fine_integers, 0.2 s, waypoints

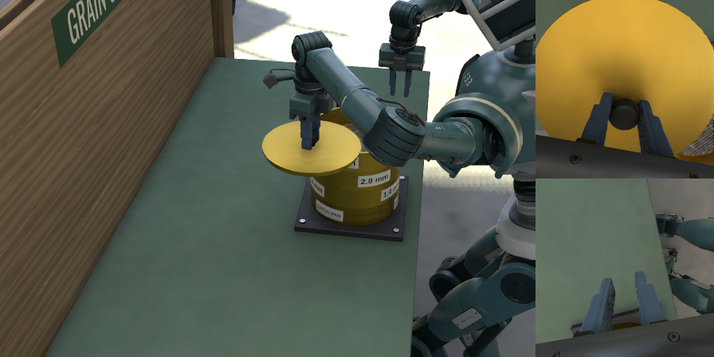R 351 -128 168, 0 -1 -100, -97 -26 1, 24. L 360 337 269, 0 0 -100, 9 -100 0, 29. Base. Camera -326 1611 1156, 44 -70 -56, -86 -51 -2
35056,-12796,16765,24873,-19056,12,2434,35971,33748,26863,31370,1380,-25,2903,0,0,0

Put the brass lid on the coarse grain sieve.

35044,-12817,16798,24882,-19064,10,2434,34065,28950,27163,31391,-812,-27,0,10,-5,-1
